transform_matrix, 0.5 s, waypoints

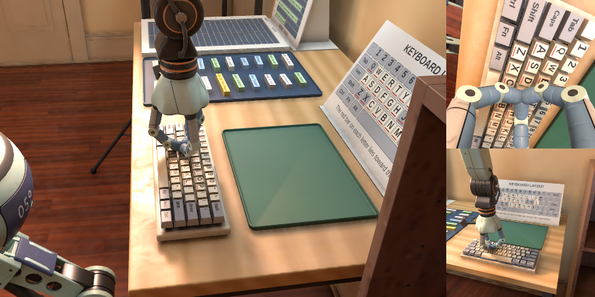R 321 37 34, 0 0 -100, 99 -12 0, 0, tips 0 -5 132, 6 4 132, -6 4 133. Base. Camera 325 -637 480, 8 83 -55, 100 -9 1
matrix: 0.116 0.993 0.003 0.321 0.993 -0.116 0.001 0.037 0.002 0.003 -1.000 0.034; gripper: 0.000; thumb: 0.000 -0.005 0.132; index: 0.006 0.004 0.132; middle: -0.006 0.004 0.133
base: 0.000 0.000 0.000

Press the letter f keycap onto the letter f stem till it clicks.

matrix: 0.125 0.992 0.004 0.324 0.992 -0.125 0.001 0.028 0.002 0.003 -1.000 0.044; thumb: 0.000 0.002 0.127; index: -0.003 -0.002 0.125; middle: 0.004 -0.002 0.125
